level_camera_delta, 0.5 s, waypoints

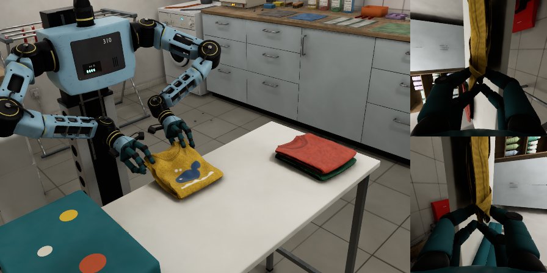R -227 634 1022, 72 35 -60, 24 -94 -26, 1, tips 18 -5 130, 19 12 132, -19 1 131, -19 -8 133. L -103 632 1135, 50 34 -80, -23 94 26, 3, tips 19 8 131, 19 -12 131, -19 -1 132, -19 9 132. Base. Camera 688, -3 47 88, 100 6 0

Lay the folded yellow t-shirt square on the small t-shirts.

R511457489510496508499t500531477i500454460m500457457r500545457 L510457490510498508497t500483491i500526486m500525484r500472483 B500500500
